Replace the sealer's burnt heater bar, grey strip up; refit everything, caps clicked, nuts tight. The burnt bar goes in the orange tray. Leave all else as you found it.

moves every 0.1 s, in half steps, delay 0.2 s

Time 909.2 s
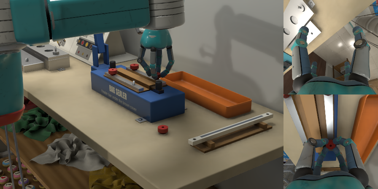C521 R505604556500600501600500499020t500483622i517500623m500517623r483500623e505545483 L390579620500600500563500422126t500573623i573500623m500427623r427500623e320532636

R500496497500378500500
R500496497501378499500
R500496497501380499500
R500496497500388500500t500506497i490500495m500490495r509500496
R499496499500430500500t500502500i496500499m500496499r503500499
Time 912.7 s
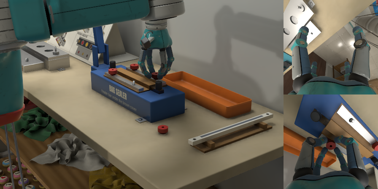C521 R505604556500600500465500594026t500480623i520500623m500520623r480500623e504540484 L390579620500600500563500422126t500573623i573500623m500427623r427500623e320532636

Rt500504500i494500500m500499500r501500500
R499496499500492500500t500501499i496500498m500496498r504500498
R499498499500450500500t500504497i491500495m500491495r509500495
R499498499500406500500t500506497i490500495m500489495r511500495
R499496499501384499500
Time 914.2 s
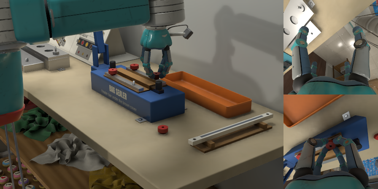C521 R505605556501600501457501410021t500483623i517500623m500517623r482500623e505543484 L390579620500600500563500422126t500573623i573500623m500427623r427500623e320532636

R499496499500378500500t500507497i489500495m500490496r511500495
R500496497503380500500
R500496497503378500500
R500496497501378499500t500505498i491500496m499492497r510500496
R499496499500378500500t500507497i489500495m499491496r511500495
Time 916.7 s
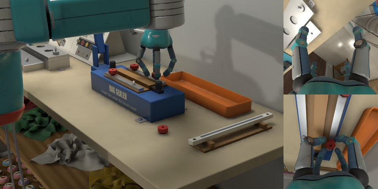C521 R505604556500600501598500483035t500476623i525500624m500525623r475500623e505544483 L390579620500600500563500422126t500573623i573500623m500427623r427500623e320532636

R499498499500616500500t500505500i494500500m500494500r506500500
R499496499500608500500t500505500
R499496499500566500500t500505500i494500500m500494500r506500500
Rt500505500i494500500m500494500r506500500
Rt500501500i494500500m500494500r506500500
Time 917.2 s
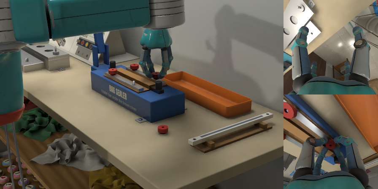C521 R505604556500600501546501411025t500481623i519500624m500519624r481500624e505544483 L390579620500600500563500422126t500573623i573500623m500427623r427500623e320532636

R499498499500490500500t500503499i495500498m500496498r505500498
R499498499500452500500t500506497i490500495m500491495r509500495
R499498499500410500500t500510495i485500492m500486492r514500492
R499496499500390500500t500510495i485500492r514500492
R499494499501388499500
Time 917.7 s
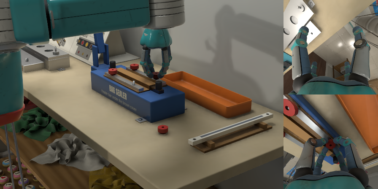C521 R505604556500600501572501431021t500482623i518500624m500517623r483500623e505544483 L390579620500600500563500422126t500573623i573500623m500427623r427500623e320532636

R499494499501386499500
R499494499501384499500r513500494e500496500
R499492499500386500500
R499492499500386500500
R499492499501386499500
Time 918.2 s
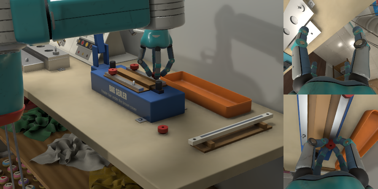C521 R505604556500600500596500528021t500483623i517500624m500517623r483500623e505545483 L390579620500600500563500422126t500573623i573500623m500427623r427500623e320532636

R499492499501384499500
R499492499500386500500
R499496499500394500500
R499498499500432500500
R500498497500474500500
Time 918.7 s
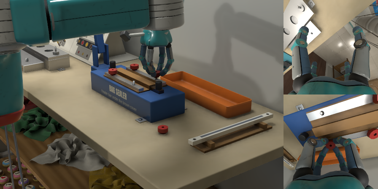C521 R505603556500600500526500597021t500483623i517500623m500517623r483500623e505545484 L390579620500600500563500422126t500573623i573500623m500427623r427500623e320532636

hold
hold
hold
R499486499500504500500
R498476496500514500500
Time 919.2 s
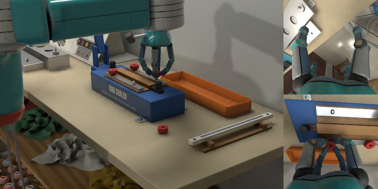C521 R505603556500600500514500599021t500483623i517500623m500517623r483500623e505545484 L390579620500600500563500422126t500573623i573500623m500427623r427500623e320532636

R503472484500542500500
R508474470500574500500
R515480449500596500500
R519488434499606499500e516484437
R522496424499612499500e517482427
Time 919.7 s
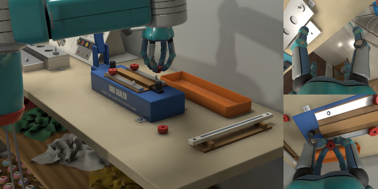C521 R507598550500600500559500581021t500483623i517500623m500517623r483500623e507542477 L390579620500600500563500422126t500573623i573500623m500427623r427500623e320532636

R523498422500612500500
R522500421499610501500
R523498422499612501500
R521504428500612500500
R519510436499610499500
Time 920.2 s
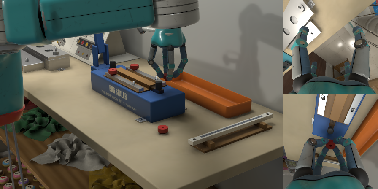C521 R513598529500600500600500491021t500483623i517500623m500517623r483500623e510539457 L390579620500600500563500422126t500573623i573500623m500427623r427500623e320532636

R516520445497610500500
R514532454500612500500
R509546465500612500500e498512472
R504558477500610500500e499516489
R502564491500604500500e501520501
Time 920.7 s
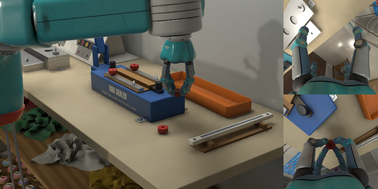C521 R517605515500600500545500410021t500483623i517500623m500517623r483500623e509540445 L390579620500600500563500422126t500573623i573500623m500427623r427500623e320531636

R500564497500590500500e503530508
R500550500500556500500
R499538499500524500500
R499524499
R497516500
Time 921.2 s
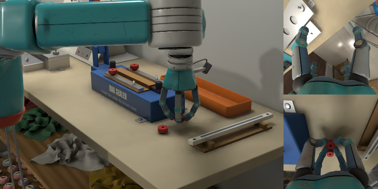C521 R518622514500600500481500402021t500483623i517500623m500517623r483500623e509546445 L390579620500600500563500422126t500573623i573500623m500427623r427500623e320533636

R499506501500500500500
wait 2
Rt500504498i492499497m500493497r507499497
R500498497t500501500i499500500m500499500r501500500
R500494497t500498500i501500500m500501500r499500500
R499492499t500497500i503500500m500503500r497500500
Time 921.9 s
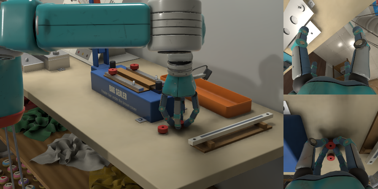C521 R518623514500600500481500402021t500482623i517500623m500517623r483500623e510547446 L390579620500600500563500422126t500573623i573500623m500427623r427500623e320533636

R499484499t500496499i504500499m500504499r496500499
R499472499500502500500t500494499i507500499m500507499r493500499
R499458499500514500500t500496500i506500500m500506500r494500500
R496448502500528500500i504500500r496500500
R492432509500552500500
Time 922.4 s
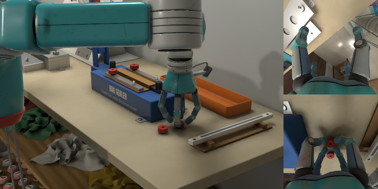C521 R518619514500600500479500402032t500476622i523500623m500522623r477500623e509545445 L390579620500600500563500422126t500573623i573500623m500427623r427500623e320533636

R483418519500572500500t500498500i502500500m500503500r497500500
R467420537500586500500r498500500
R453434557499594501500t500498500
R441458570497592500500e500476572
R434480578497584500500
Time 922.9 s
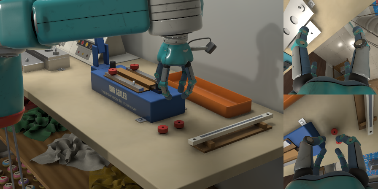C521 R511599522500600501422500438040t500474623i527500623m500527623r473500623e509537450 L390579620500600500563500422126t500573623i573500623m500427623r427500623e320533636

R433492579500578500500
R433496579500576500500
R433498582500574500500
R430498582500574500500
R431498581500574500500
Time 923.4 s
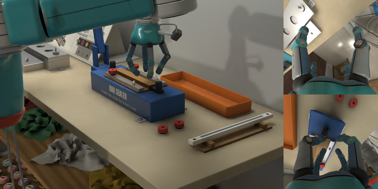C521 R496597542500600500400500498041t500473623i527500623m500527623r473500623e507535474 L390579620500600500563500422126t500573623i573500623m500427623r427500623e320533636

R433498579500574500500
R438500573500570500500
R446500564500562500500
R460506545500548500500
R476512527501534499500
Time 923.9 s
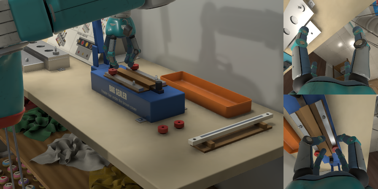C521 R478597563500600499420500560041t500473623i527500623m500527623r473500623e498535496 L390579620500600500563500422126t500573623i573500623m500427623r427500623e320533636

R491520510501520499500
R496524502501508501500
R499526499501502501500
R499522499t500502500i498500500m500497500r502500500
R499512499t500503499i494500498m500495498r505500498
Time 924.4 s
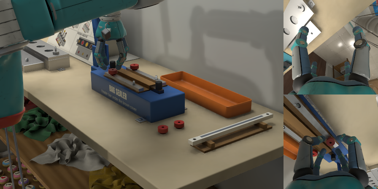C521 R474603568500600500435500576041t500473623i527500623m500527623r473500623e496538500 L390579620500600500563500422126t500573623i573500623m500427623r427500623e320533636

Rt500502500i498500500m500498500r502500500
Rt500502500i495500499m500496499r504500499
Rt500500501i501500501m500501501r499500501
Rt500502499i496500499m500496499r504500499
Rt500499501i502500501m500501501r499500501
Rt500499500
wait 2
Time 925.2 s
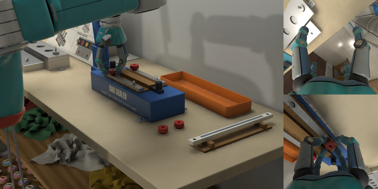C521 R474605568500600500435500576035t500475623i524500623m500524623r476500623e496539501 L390579620500600500563500422126t500573623i573500623m500427623r427500623e320533636

R500496500t500505500i495500500m500495500r505500500
R503496500500498500500t500505500
Ri494500500m500495500r505500500
R500498500500498500500t500505500i494500500m500495500r505500500
R499498499500496500500t500505500i494500500m500495500r505500500
R499496499500488500500i499500499m500499500r505500500
R499496499500450500500t500501500i496500499m500497499r502500499
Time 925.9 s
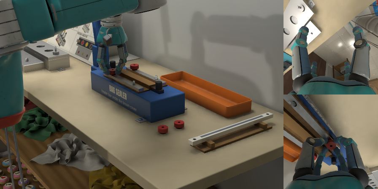C521 R474605568500600500434500575024t500481623i519500624m500519624r482500623e496539501 L390579620500600500563500422126t500573623i573500623m500427623r427500623e320533636

R499498499500408500500t500507496i486500493m500487493r513500493
R499498499501386499500t500514492i476500487m500477487r521500487
R499496499503380500500t500513493i478500488m500479488r520500488
R499496499501380501500m500480490
R499496499500380500500i480500489
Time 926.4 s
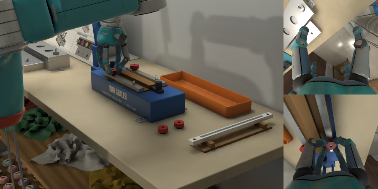C521 R474605568500600500401500517020t500484622i517500623m500517623r484500623e496541500 L390579620500600500563500422126t500573623i573500623m500427623r427500623e320533636

R499496499500378500500
R499496499501380501500i479500488m500479488r521500488
R499496499501380501500i480500489m500480490r519500490
R500496497501380499500
R500496497501380499500
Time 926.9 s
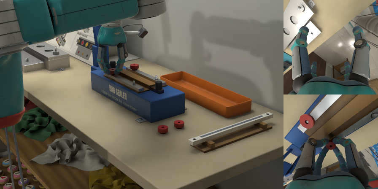C521 R474605568500600500450499414020t500484622i516500623m500517623r484500623e496543500 L390579620500600500563500422126t500573623i573500623m500427623r427500623e320533636

R501496499501380501500i479500488m500479488r521500488
R501496499501380501500t500514492i476500486m500477486r523500486
R501496499500380500500t500516491i474500484m500475484r526500484
R501496499500380500500t500517490i473500483m500474483r527500483
R501496499501380501500
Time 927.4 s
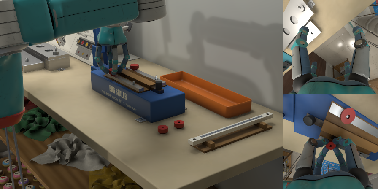C521 R474605568500600500545500411019t500484622i516500623m500517623r483500623e496544500 L390579620500600500563500422126t500573623i573500623m500427623r427500623e320533636

R501494499501380501500m500474484
R501494499503380500500e501498499
R500496500503382500500
R501494499500380500500
R500494500500380500500
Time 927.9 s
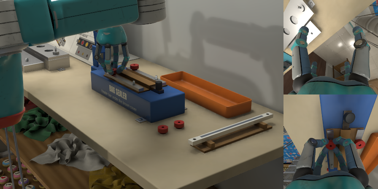C521 R474605568500600500599500510019t500484622i516500623m500516623r484500623e496545500 L390579620500600500563500422126t500573623i573500623m500427623r427500623e320533636

R500496500500380500500
R501494499501380501500
R500494500501380501500
R500494500503382500500t500515491i475500485m499477486r524500485
R500494500501388499500t500513493i480500489m500481490r520500489
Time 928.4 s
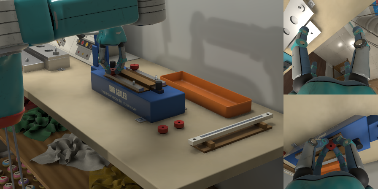C521 R474605568500600500546500589019t500484622i516500623m500516623r484500623e496546500 L390579620500600500563500422126t500573623i573500623m500427623r427500623e320533636

R500494500500430500500t500504498i493500497m500493497r507500497
R500496500500482500500t500499500i501500500m500501500r499500500
R500496500500546500500t500498500i502500500m500502500r498500500
R500496500500594500500t500497500i502500500m500503500r497500500
R499496499499616499500t500496500i503500500m500504500r496500500
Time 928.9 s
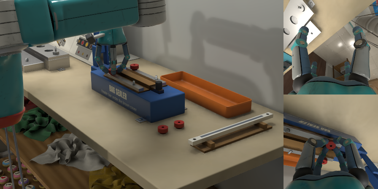C521 R474605568500600500499500600023t500482623i519500624m500519623r482500623e497546500 L390579620500600500563500422126t500573623i573500623m500427623r427500623e320533636

R499498499499620499500t500494500i506500499m500506500r494500500
R499498499500620500500i505500499
R499498499500622500500t500497500m500503500
R499498499500622500500i501500500r498500500e499488501
R499498499499622499500
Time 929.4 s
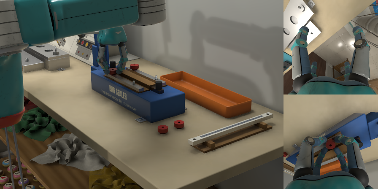C521 R475605568500600500582500557035t500475623i524500623m500524623r477500623e497546500 L390579620500600500563500422126t500573623i573500623m500427623r427500623e320533636

R499496499499622499500
R499498499500620500500
R499498499500620500500
R499496499500620500500
R499496499499622499500
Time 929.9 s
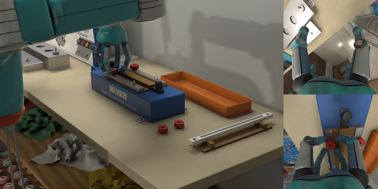C521 R474605568500600500582500442036t500475623i525500623m500524623r476500623e496544500 L390579620500600500563500422126t500573623i573500623m500427623r427500623e320533636

R499498499499622499500
R499498499500620500500
R499496499500620500500
R499496499500622500500
R499498499499620499500
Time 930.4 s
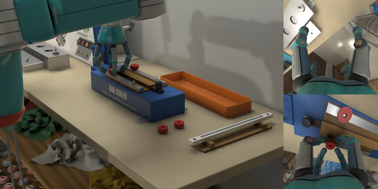C521 R474605568500600500495500400036t500475623i525500623m500524623r475500623e496542500 L390579620500600500563500422126t500573623i573500623m500427623r427500623e320533636

R499498499499620499500
R500498500499620499500
R500496500500620500500
R499496499500622500500
R499496499500622500500
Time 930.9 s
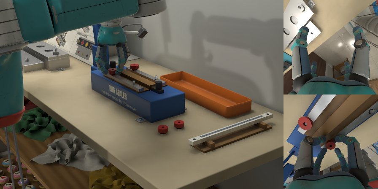C521 R475605568500600500408500460036t500475623i525500623m500524623r475500623e496541500 L390579620500600500563500422126t500573623i573500623m500427623r427500623e320533636

R499498499499620499500t500504500i496500500m500496500r504500500
R499498499499622499500i495500500m500495500r505500500
R499498499500612500500t500504500i495500500m500495500r505500500
R499496499500572500500t500504500i495500500m500495500r505500500
R500496500500528500500t500504500i495500500m500495500r505500500
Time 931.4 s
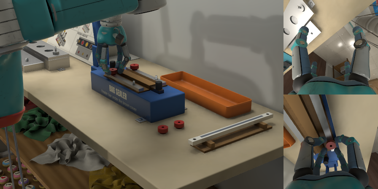C521 R474605568500600500423500564029t500478623i521500623m500521623r479500623e496539501 L390579620500600500563500422126t500573623i573500623m500427623r427500623e320533636

Rt500504500i495500500m500495500r505500500
R499498499t500504501i499500500m500499500r505500500
R499498499500490500500t500503498i493500497m500494497r506500497
R499498499500450500500t500509495i485500492m500485492r514500492
R499498499500406500500i484500492m500484492r515500492
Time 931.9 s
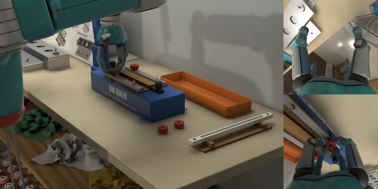C521 R474604568500600500439500579022t500482624i519500624m500518624r483500624e496539501 L390579620500600500563500422126t500573623i573500623m500427623r427500623e320533636

R499498499500384500500t500508496i486500493m500486493r513500493
R499496499501380501500t500506497i488500494m500487494r512500494
R500496497501378501500i488500495m500488495r511500495
R501496499500380500500i489500495m500489495r510500495
R501496499501378499500
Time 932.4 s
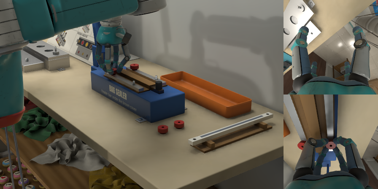C521 R474605568500600500400500490020t500483622i517500623m500517623r483500623e496541500 L390579620500600500563500422126t500573623i573500623m500427623r427500623e320533636

R500496500503378500500i488500495m500488494r512500494
R501496499501378501500t500507497i487500494m500486494r513500494
R501496499500378500500t500508497i486500494m500485493r514500493
R500496500501378499500
R500496500503378500500t500508496i487500494m500486493
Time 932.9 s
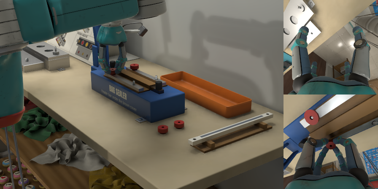C521 R474605568500600499465499406020t500483622i517500623m500517623r483500623e496543500 L390579620500600500563500422126t500573623i573500623m500427623r427500623e320533636

R501496499501378501500
R500496500500378500500
R500496500500378500500
R500496500501380501500
R500496500501378501500
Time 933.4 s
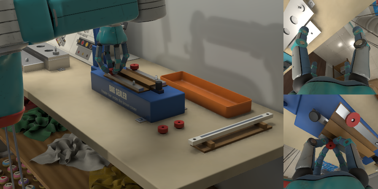C521 R474605568500600499560499420020t500483622i517500623m500517623r483500623e496544500 L390579620500600500563500422126t500573623i573500623m500427623r427500623e320533636

R500496500503378500500
R500496500503380500500
R500496500500380500500
R500496500500380500500
R500496500500378500500
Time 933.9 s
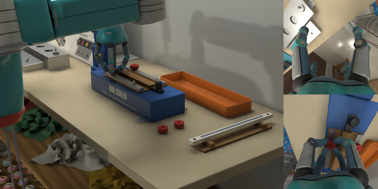C521 R474605568500600500598500518020t500483623i517500623m500516623r483500623e496545500 L390579620500600500563500422126t500573623i573500623m500427623r427500623e320533636

R500496500501380501500
R500496500501378501500
R499496499500380500500
R499496499501386499500t500506497i490500495m499490495r510500495
R499496499500428500500t500502499i496500499m500496499r503500499
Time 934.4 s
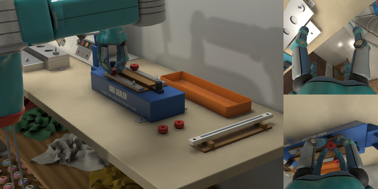C521 R474605568500600500527500596020t500483623i517500623m500516623r484500623e496546500 L390579620500600500563500422126t500573623i573500623m500427623r427500623e320533636

R499496499500484500500t500499500i501500500m500501500r499500500
R499496499500546500500t500498500i502500500m500502500r498500500
R500496500500594500500t500497500i503500500m500503500r497500500
R499498499500616500500t500496500i504500500m500504500r496500500
R499498499499622499500t500494500i506500499m500506500r494500500e499492501
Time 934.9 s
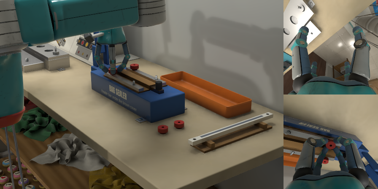C521 R474604568500600500508500600024t500481623i519500624m500519623r482500623e497546500 L390579620500600500563500422126t500573623i573500623m500427623r427500623e320533636

R499498499499622499500t500496500i504500499
R500496500500620500500
R499498499500620500500i501500500
R499498499500622500500
R499498499500622500500
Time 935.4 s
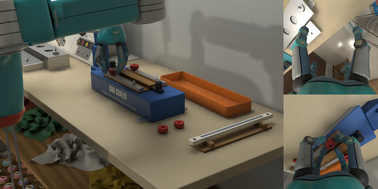C521 R475604569500600500593500537036t500475623i524500623m500524623r476500623e496545500 L390579620500600500563500422126t500573623i573500623m500427623r427500623e320533636

R499498499500620500500
R499498499499622499500
R499496499499622499500
R499496499500620500500
R499498499500620500500
